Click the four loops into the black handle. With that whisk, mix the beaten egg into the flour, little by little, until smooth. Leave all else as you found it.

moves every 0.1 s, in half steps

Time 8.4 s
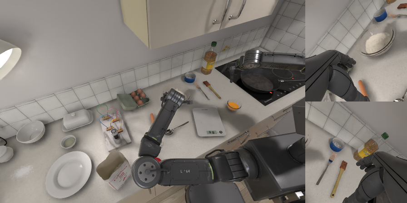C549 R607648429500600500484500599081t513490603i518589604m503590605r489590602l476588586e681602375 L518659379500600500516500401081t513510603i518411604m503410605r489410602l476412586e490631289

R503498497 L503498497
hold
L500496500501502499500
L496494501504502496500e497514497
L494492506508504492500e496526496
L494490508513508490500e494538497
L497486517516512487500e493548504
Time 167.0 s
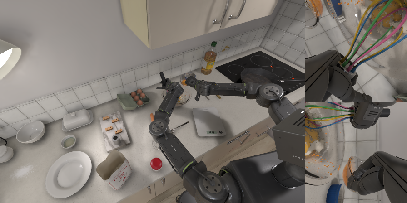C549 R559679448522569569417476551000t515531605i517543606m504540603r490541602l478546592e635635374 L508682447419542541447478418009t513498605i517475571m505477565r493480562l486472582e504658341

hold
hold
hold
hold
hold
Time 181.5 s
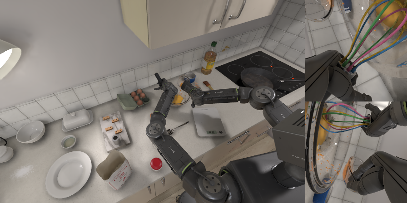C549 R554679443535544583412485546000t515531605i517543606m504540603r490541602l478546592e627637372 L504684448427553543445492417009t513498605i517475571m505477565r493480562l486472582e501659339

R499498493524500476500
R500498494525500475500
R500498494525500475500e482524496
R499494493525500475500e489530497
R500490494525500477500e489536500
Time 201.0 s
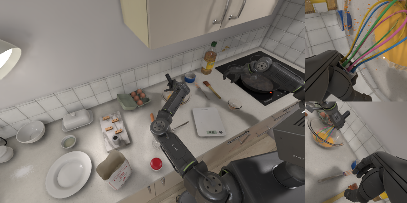C549 R616662436486598510417483553034t513516604i517562605m504562605r489563602l477564592e687640364 L521684444427556539445485418010t513498605i517475571m505477565r493480560l486473581e505658342

L483504503503500506500
L482500510504500507500
L479496518508500508500
L475488525511500511500
L463482534516500516500
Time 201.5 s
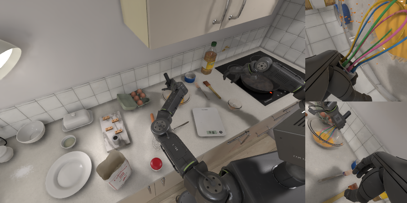C549 R616662436486598510417483553034t513516604i517562605m504562605r489563602l477564592e687640364 L516684447424550541446485417010t513498605i517475571m505477565r493480560l486473581e506658342

L455476534516500518500
L452480514507502518500
L456486490497502517500
L469492480494500511500
hold
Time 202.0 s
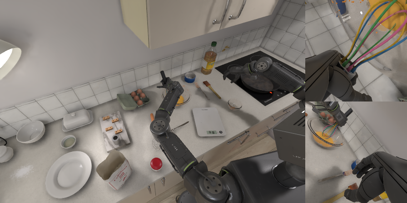C549 R616662436486598510417483553034t513516604i517562605m504562605r489563602l477564592e687640364 L508681449419540543447481417010t513498605i517475571m505477565r493480560l486473581e505657342

hold
L499498496
hold
hold
hold
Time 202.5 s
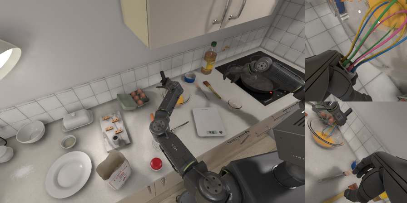C549 R616662436486598510417483553034t513516604i517562605m504562605r489563602l477564592e687640364 L507681449419540542447481417010t513498605i517475571m505477565r493480560l486473581e504657341

hold
hold
L508502477492500497500
L521504462486500492500
L548510455484500482500
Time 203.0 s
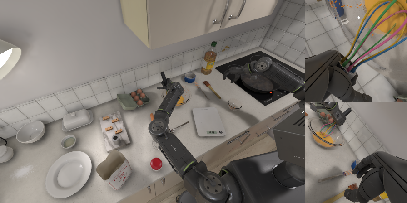C549 R616662436486598510417483553034t513516604i517562605m504562605r489563602l477564592e687640364 L509681446419542541447479418010t513498605i517475571m505477565r493480560l486473581e503657341

L572512467489498472500e510498507
L578508507504498467500
L564500549520498475500
L518492575530500493500
L472486574531500511500
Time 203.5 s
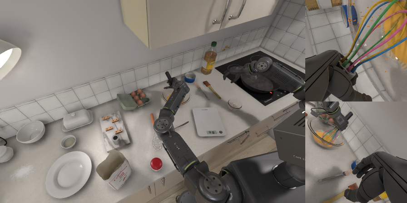C549 R616662436486598510417483553034t513516604i517562605m504562605r489563602l477564592e687640364 L520683451426552543445492417010t513498605i517475571m505477565r493480560l486473581e509658344

L432484537517500525500
L415484492499500533500
L436490442480500525500
R499496496 L475498415470500510500
L530510422472500489500
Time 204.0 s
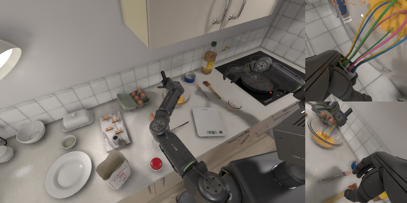C549 R616662436486598510417483553034t513516604i517562605m504562605r489563602l477564592e687640364 L509681448419541542447482417010t513498605i517475571m505477564r493480560l486473581e505657342

L568516452482500473500
L581514504501498467500e535504521
L566504549518498473500e558508530
L518494575528498492500e564504533
L470486572530500510500e550504524
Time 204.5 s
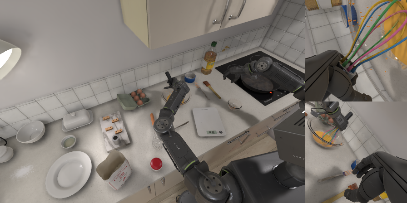C549 R616662436486598510417483553034t513516604i517562605m504562605r489563602l477564592e687640364 L520683451426552543445492417010t513498605i517475571m505477564r493480560l486473581e509658344

L434482535517500525500e513496507
L422484490500500531500e476490490
L445494448483500523500
L480508426473500507500
L523516441479500490500
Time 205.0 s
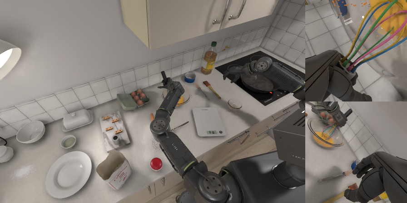C549 R616662436486598510417483553034t513516604i517562605m504562605r489563602l477564592e687640364 L510681449420542543447483417010t513498605i517475571m505477564r493480560l486473581e505657342

L549518467487500479500
L552510504501500479500
L540502531513500484500
L510490544518500496500
L484484541517500506500
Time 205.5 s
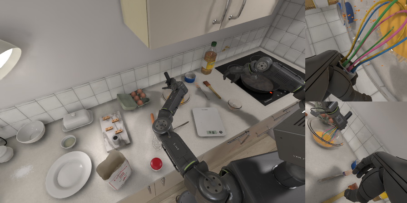C549 R616662436486598510417483553034t513516604i517562605m504562605r489563602l477564592e687640364 L518683449425550543445489417010t513498605i517475571m505477564r493480560l486473581e508658343

L459482521510500516500
L445482496501500521500
L455490460487500518500
L480498435476500507500
L525510435476498490500e473492484
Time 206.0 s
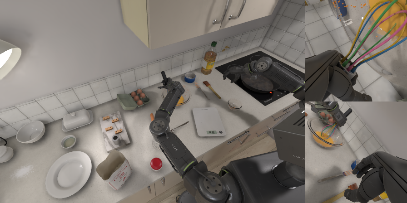C549 R616662436486598510417483553034t513516604i517562605m504562605r489563602l477564592e687640364 L510681448420543542447482418010t513498605i517475571m505477564r493480560l486473581e505657341

L562514455483498475500
L575510504501498470500
L565502548518500473500
L517492574528500492500
L470486572531500511500
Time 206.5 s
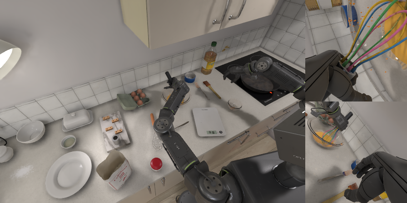C549 R616662436486598510417483553034t513516604i517562605m504562605r489563602l477564592e687640364 L521683450427554543445491417010t513498605i517475571m505477564r493480560l486473581e509658344

L431482535517500528500
L417482490500500534500
L438490443482500524500
L476500417469500508500e442484470
L530510422470500487500
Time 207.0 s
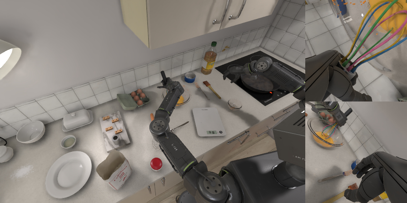C549 R616662436486598510417483553034t513516604i517562605m504562605r489563602l477564592e687640364 L509681447420543542447480418010t513498605i517475571m505477564r493480560l486473581e504657342

L569516450482498473500
L581512504501498467500
L569506549518498473500
L533500566525498486500
L499496561525500500500
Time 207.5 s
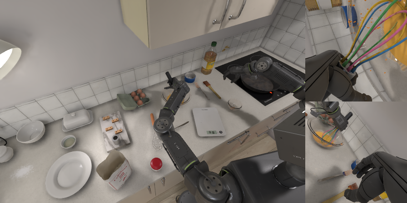C549 R616662436486598510417483553034t513516604i517562605m504562605r489563602l477564592e687640364 L521683449427554542445491417010t513498605i517475571m505477564r493480560l486473581e509658344

L483494537517500506500
hold
L493496504506500503500
hold
hold
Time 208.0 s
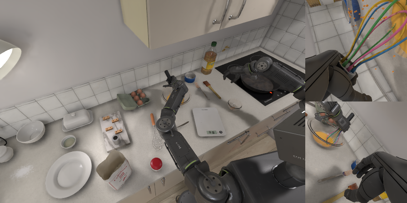C549 R616662436486598510417483553034t513516604i517562605m504562605r489563602l477564592e687640364 L519683455426549546445496416010t513498605i517475571m505477564r493480560l486473581e512659345

hold
hold
hold
hold
hold
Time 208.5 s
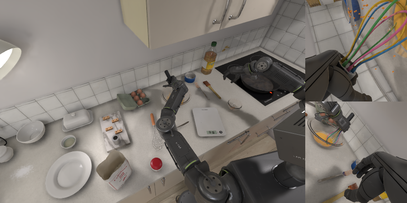C549 R616662436486598510417483553034t513516604i517562605m504562605r489563602l477564592e687640364 L519683455426548546445496416010t513498605i517475571m505477564r493480560l486473581e512659345

L480490500501500507500
L460484500501500516500
L441482483496500524500
L436488459486500525500
L462496431475500514500e445484473
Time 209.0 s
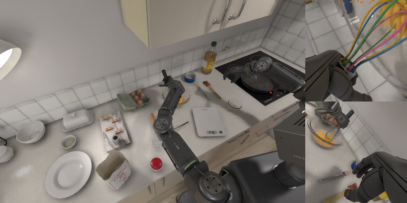C549 R616662436486598510417483553034t513516604i517562605m504562605r489563602l477564592e687640364 L510680452420541545446486417010t513498605i517474571m505477564r493480560l486473581e508657344

L499506419469498500500e452486472
L544514436476498482500e482494490
L574516472489498472500
L572510521508498472500
L548502559523500480500
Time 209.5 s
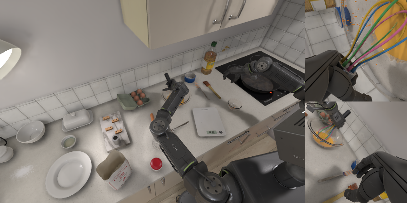C549 R616662436486598510417483553034t513516604i517562605m504562605r489563602l477564592e687640364 L519683445426553540445486418010t513498605i517475571m505477564r493480560l486474581e505657342

L499490569528500500500
L456482558524500516500
L432480514510500527500
L431486473493500527500
L460498441480500514500
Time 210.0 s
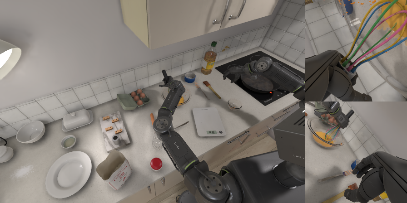C549 R616662436486598510417483553034t513516604i517562605m504562605r489563602l477564592e687640363 L512681453421542545446488416010t513498605i517474571m505477564r493480560l486474581e508657344

L500510432476500499500
L535516453483500486500
L551514483494500480500e511502508
L544506516506500483500
L525496534513500490500
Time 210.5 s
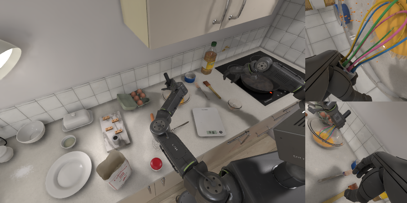C549 R616662436486598510417483553034t513516604i517562605m504562605r489563602l477564592e687640364 L517683447424550542445486418010t513498605i517475571m505477564r493480560l486474581e505657342

L499490538516500499500
L477486531514500508500
L459484510507500516500
L452488486496500518500
L467496456484500513500
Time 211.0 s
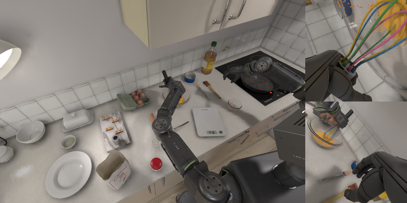C549 R616662436486598510417483553034t513516604i517562605m504562605r489563602l477564592e687640364 L511681450421543544446486417010t513498605i517474571m505477564r493480560l486474581e507657343

L497506438476500501500
L534512446480498486500
L564512473490498473500
L565506520507498473500
L545498557523500483500
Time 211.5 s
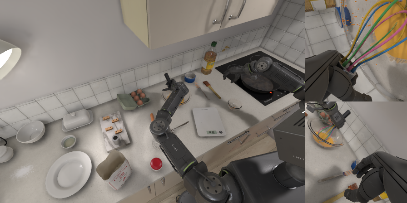C549 R616662436486598510417483553034t513516604i517562605m504562605r489563602l477564592e687640364 L519683446426554540445486418010t513498605i517474571m505477564r493480560l486474581e505657342

L499488569528500500500
L458482557525500517500
L431480516510500527500e496486501
L424484475493500530500
L446492446482500521500
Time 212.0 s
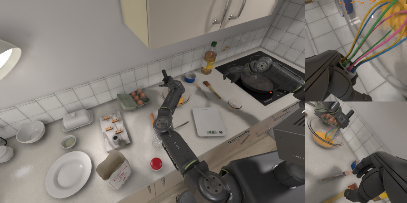C549 R616662436486598510417483553034t513516604i517562605m504562605r489563602l477564592e687640364 L510680452420541544447486417010t513498605i517474571m505477564r493480560l486474581e508657344

L475502438477500508500
L494504452483500503500
hold
hold
hold
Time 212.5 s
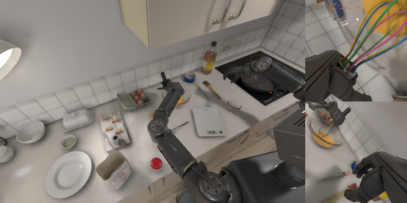C549 R616662436486598510417483553034t513516604i517562605m504562605r489563602l477564592e687640364 L509681445419542541447478418010t513498605i517474571m505477564r493480560l486474581e502656340

L500498497499498499500
hold
hold
hold
hold
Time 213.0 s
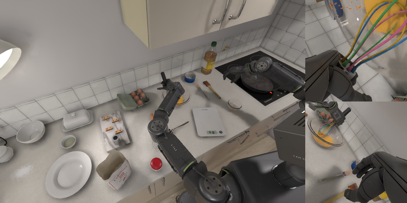C549 R616662436486598510417483553034t513516604i517562605m504562605r489563602l477564592e687640364 L509681445419543540448477418010t513498605i517474571m505477564r493480560l486474581e502656340

hold
hold
hold
R500494497 L499494496
R500486497e493494504 L499484496e503488500
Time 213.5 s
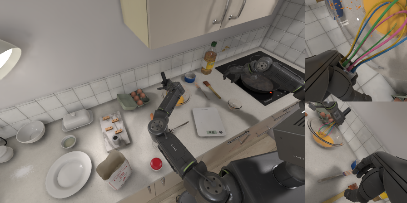C549 R616662436486598510417483553034t513516604i517562605m504562605r489563602l477564592e687640364 L509681445419543540448477418010t513498605i517474571m505477564r493480560l486474581e502655340

R499472496e493478504 L499470496e503472500
R499456496e494460503 L500454497e506456503
R499440496500500500500e493448504 L500442497e504446501
R500430497e493442504 L500432497e503438503
R500436497e493446504 L500436497e504442501
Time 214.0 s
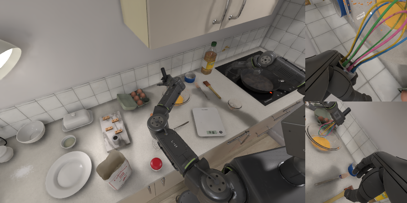C549 R616652436486598510417483553034t513516604i517562605m504562605r489563602l477564592e687632364 L509671445419543540447477418010t513498605i517474571m505477564r493480560l486474581e502647340

R500438497e493444504 L500438497e504444501
R500442497e494446503 L500442497e504446501
R500448497e494448503 L500448497e504450501
R499452496e494454503 L500450494e503454500
R500450497e494452503 L499448496e504452501
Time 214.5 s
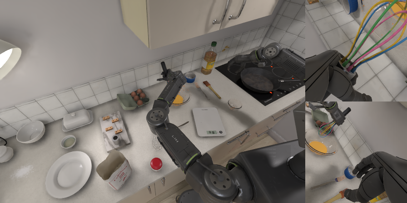C549 R616642436486599509417483553034t513516604i517562605m504562605r489563602l477564592e687621364 L509661445419543540447477418010t513498605i517474571m505477564r493480560l486474581e502636340

R499446496e494450503 L500446497e504448501
R500450497e494452503 L500450497e506452503
R500452497e494454503 L501452496e506454503
R500450497e494452503 L500448497e506452503
R499450496e494452503 L500450497e504452501
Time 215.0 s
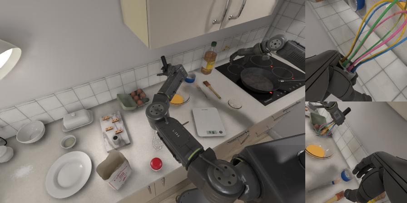C549 R616631436486598510417483553034t513516604i517562605m504562605r489563602l477564592e687612364 L509650445419543540448477418010t513498605i517474571m505477564r493480560l486474581e502626340

R499454496e494456503 L499454496e504456501
R499452496e494456503 L499454496e504454501
R500456497e496456504 L499456496e504454501
R500464497e497458503 L500464497e506458503
hold
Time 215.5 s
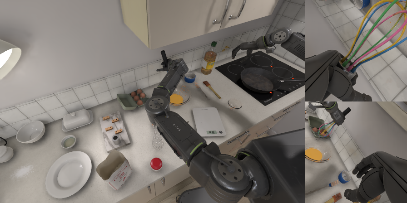C549 R616623436486598510417483553034t513516604i517562605m504562605r489563602l477564592e687602364 L509642445419543540448477418010t513498605i517474571m505477564r493480560l486474581e502617340

hold
hold
L500496497
hold
hold
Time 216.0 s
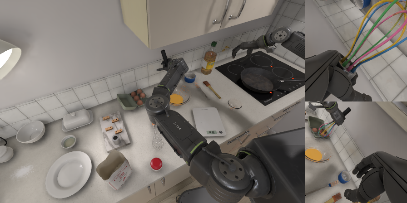C549 R616622436486598510417483553034t513516604i517562605m504562605r489563602l477564592e687601364 L509641445419543540448477418010t513498605i517474571m505477564r493480560l486474581e502615340

L496500484497504497500
L490508470494508494500
L477520443489514492500
L463532418483520486500
L452542393476526482500
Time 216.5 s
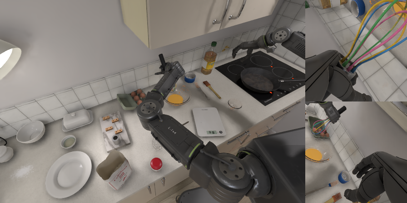C549 R616622436485598509417483553034t513516604i517562605m504562605r489563602l477564592e687601364 L505645436425550543440475424010t513498605i517474571m505477564r493480560l486474581e494616335

L445550377473530479500
L442554368469534477500
L441556364469534477500
L441556364467534476500
L442556366469534475500
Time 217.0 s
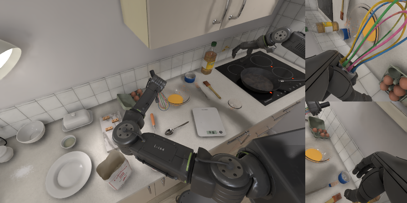C549 R616622436486598510417483553034t513516604i517562605m504562605r489563602l477564592e687601364 L494657411444569546421472446010t513498605i517474571m505477564r493480560l486474581e476617312

L441556367469534475500
L441558367469536475500e465486400
L441556367469536475500
L441558367467534476500
L443560370469534477500
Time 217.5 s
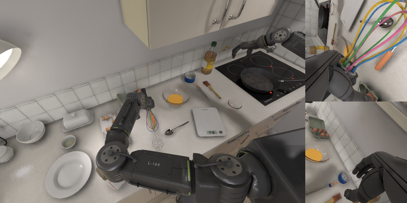C549 R616622436486598510417483553034t513516604i517562605m504562605r489563602l477564592e687600364 L484669387465584542408477470010t513498605i517474571m505477564r493480560l486474581e469615291

L446566378472532477500
L456580400476526482500
L467594425482520484500
L483608455
L492612477
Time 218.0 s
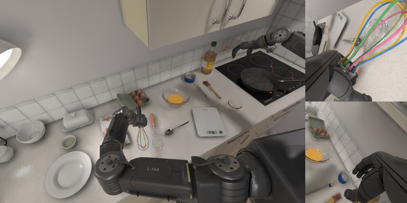C549 R616622436486598510417483553034t513516604i517562605m504562605r489563602l477564592e687600364 L476688368483593533402486490010t513498605i517474571m505477564r493480560l486474581e468617284

L499602490
L501584493
L501560496
L503540497
L503522497
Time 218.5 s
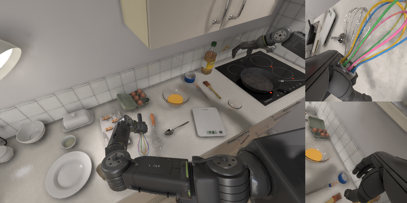C549 R616622436486598510417483553034t513516604i517562605m504562605r489563602l477564592e687600364 L476703367483593532402486490010t513498605i517474571m505477564r493480560l486474581e470624288

hold
hold
hold
hold
hold
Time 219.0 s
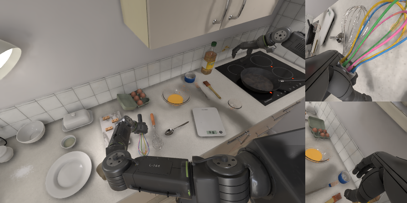C549 R616622436486598510417483553034t513516604i517562605m504562605r489563602l477564592e687600364 L476704367483593532402486490010t513498605i517474571m505477564r493480560l486474581e470625288

hold
L504496499
hold
hold
hold
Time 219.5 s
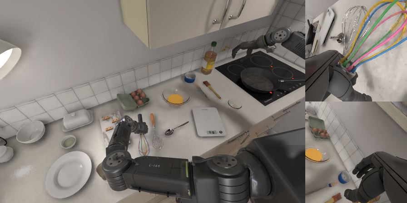C549 R616622436486598510417483553034t513516604i517562605m504562605r489563602l477564592e687600364 L476704367483593532402485490010t513498605i517474571m505477564r493480560l486474581e470625288

L501498499
hold
hold
Li500500499m500500499r500500499l501500499
Li500501500m500499500r500501500l500501500
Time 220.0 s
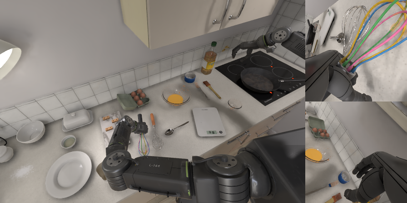C549 R616622436486598510417483553034t513516604i517562605m504562605r489563602l477564592e687600364 L476704367483593532402486490010t513498605i517474571m505477565r493480561l486473581e470625288

Lt500501500i500500499m500499500r500499500l500500501
Lt500501500i500500499m500500499r500499499l501500500
Lt500499500i500500499m500500499l501500499
Lt500499500i500499502m500499502r500499502
Lt500501500i501484523m500488523r499489523l495488506
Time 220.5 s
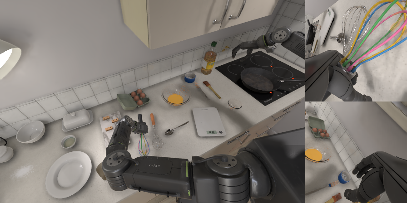C549 R616622436486598510417483553034t513516604i517562605m504562605r489563602l477564592e687600364 L476704367483593532402486490011t513499605i517474572m505477566r493480562l485473582e470625288

Li501462532m499465536r497466537l493477509
Lt500501500i501459525m498470528r497468530l493478507
Lt500499500i500483508m499483510r498479513l497485503
Lt500501500i500494502m500488506r499479506l498491502
Lt500489501i500503501m500489505r500482504l500480501
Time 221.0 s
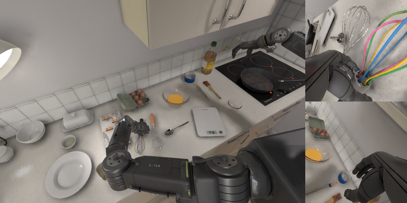C549 R616622436486598510417483553034t513516604i517562605m504562605r489563602l477564592e687600364 L476704367483593532402485490048t513500605i518437605m503442603r489439601l477444592e470625288

Lt501477499i500507499m500494503r500488502l500484500
Lt501470497i499512498m500502500l501491500
Lt500503499i500496501m500498501l500498500
Lt500506499i500491501m500494501
L503494497t500508499i500491500
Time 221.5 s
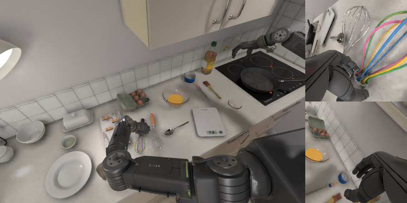C549 R616622436486598510417483553034t513516604i517562605m504562605r489563602l477564592e687600364 L476704367483593532402486490041t513488604i518434605m503435605r489432602l477431592e470625288

L501486496t500502500i500495500
L503474494i500499500e494482497
L503462494i500501500
L506452494
L504446493
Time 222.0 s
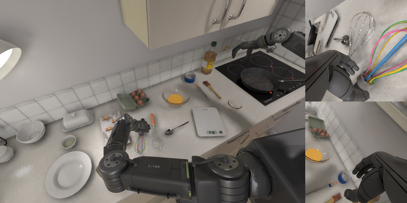C549 R616622436486598510417483553034t513516604i517562605m504562605r489563602l477564592e687600364 L476698366483593532402485490045t513490605i518432605m503433605r489432602l477431592e469622287

L504436493
L504424493
L503414497
L501408496
L501418499
